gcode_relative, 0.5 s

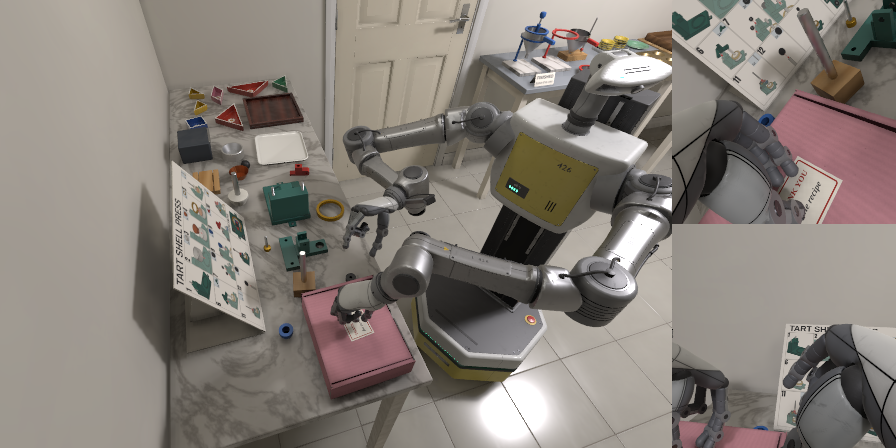R 662 -174 984, 69 34 -64, 72 -47 52, 44, tips 12 9 134, 16 92 136, 7 47 80, -11 43 71. L 761 -78 897, -6 7 -100, -66 74 9, 22, tips 15 -32 135, 25 -70 136, 7 -69 135, -11 -43 71. Base. Camera 1109 210 1680, -47 -50 -73, -75 66 3

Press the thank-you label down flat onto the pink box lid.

T1 G91 G1 X-9.0 Y-10.2 Z9.5 A0.0 B0.0 C0.0 S46.1
T2 G91 G1 X-4.6 Y-6.1 Z-16.3 A-1.1 B-1.4 C-3.8 S21.8
